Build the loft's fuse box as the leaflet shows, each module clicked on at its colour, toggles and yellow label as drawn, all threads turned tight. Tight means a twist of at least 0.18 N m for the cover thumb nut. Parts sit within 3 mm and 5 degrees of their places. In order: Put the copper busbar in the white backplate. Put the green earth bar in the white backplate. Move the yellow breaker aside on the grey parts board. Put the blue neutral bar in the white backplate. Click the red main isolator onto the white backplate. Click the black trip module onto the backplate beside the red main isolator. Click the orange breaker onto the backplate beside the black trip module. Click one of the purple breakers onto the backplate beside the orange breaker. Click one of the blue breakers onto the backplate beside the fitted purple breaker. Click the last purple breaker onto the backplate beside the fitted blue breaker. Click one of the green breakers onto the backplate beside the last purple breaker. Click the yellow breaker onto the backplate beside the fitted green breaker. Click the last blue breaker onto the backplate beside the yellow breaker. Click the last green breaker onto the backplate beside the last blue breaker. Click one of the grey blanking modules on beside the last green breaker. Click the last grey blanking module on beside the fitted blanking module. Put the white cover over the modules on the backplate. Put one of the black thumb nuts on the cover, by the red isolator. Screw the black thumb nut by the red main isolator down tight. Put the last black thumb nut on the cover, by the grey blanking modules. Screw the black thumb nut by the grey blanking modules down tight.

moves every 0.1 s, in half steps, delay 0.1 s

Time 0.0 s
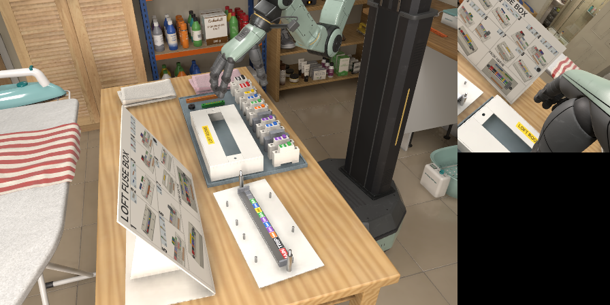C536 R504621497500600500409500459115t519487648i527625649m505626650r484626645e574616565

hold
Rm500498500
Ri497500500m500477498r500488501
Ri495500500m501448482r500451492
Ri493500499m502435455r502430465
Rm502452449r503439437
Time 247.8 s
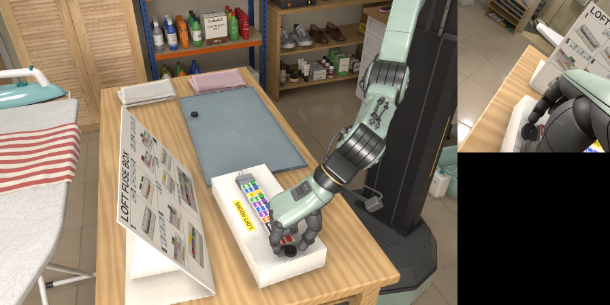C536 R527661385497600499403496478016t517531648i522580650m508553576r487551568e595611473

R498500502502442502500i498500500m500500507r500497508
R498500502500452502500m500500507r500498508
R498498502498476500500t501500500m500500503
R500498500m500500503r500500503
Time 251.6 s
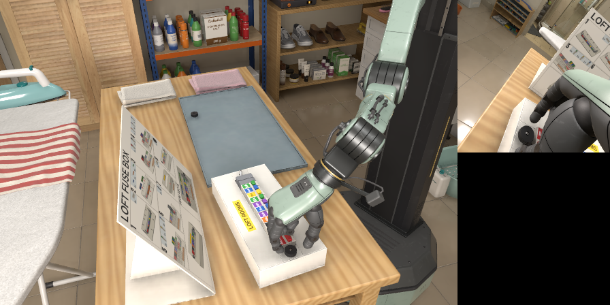C536 R527658385497600499403496476027t521522649i520583650m508552590r487548580e595612474

R500490498500484500500
hold
R500500502500498500500
Rt500501500
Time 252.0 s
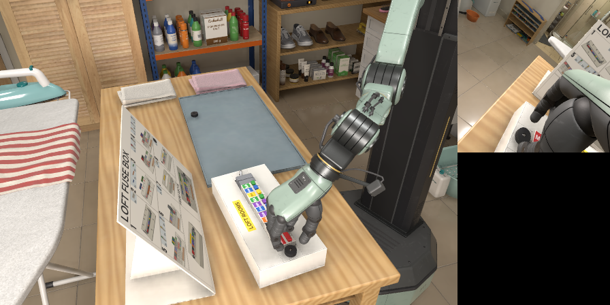C536 R527656385497600498406496466021t520528649i520584650m508552590r487548580e595614476

R500500500
R500502498500496500500i500498500
R500512500500484500500t499504500i500496500
R500520502500474500500t500505499i501495499m500500499r500500499
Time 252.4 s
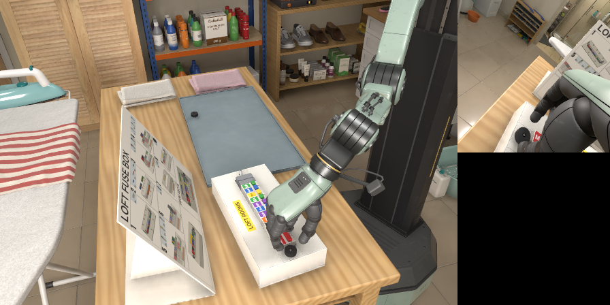C536 R526656385496600498406496465020t520529649i520583650m508552590r487548580e595614476

R500522502500468502500t501517496i503484496m500500497r500500497
R498518500500470502500t500501500i500499500m500501500r499500500
R500512500500482500500t500505499i500495499m500500499r500500499
Rt499499500i499501500m500500498r500501498
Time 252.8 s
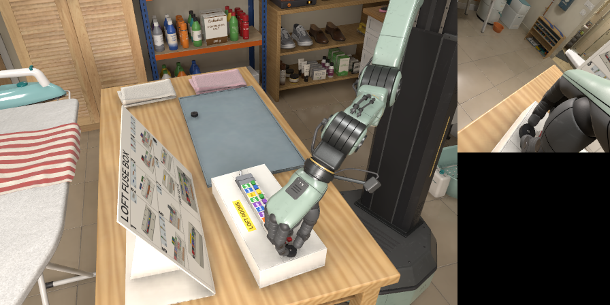C536 R526660385496600498416495445007t520538647i522574648m508552588r487548578e594617481

R500506500t500502500i500497500m500500496
Rr500501497
hold
R500506502502508500500t501505499i501495499r500500499
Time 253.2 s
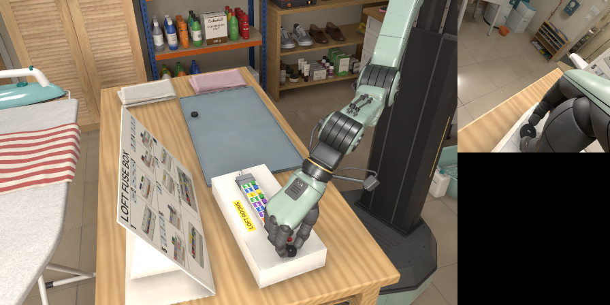C536 R526661385496600498418495443010t520536648i521576649m508553585r487549576e594618481

R500506500500532498500t500505499i501494498
R502506500498554498500i501494499
R502506500498566498500
R502506502500568498500
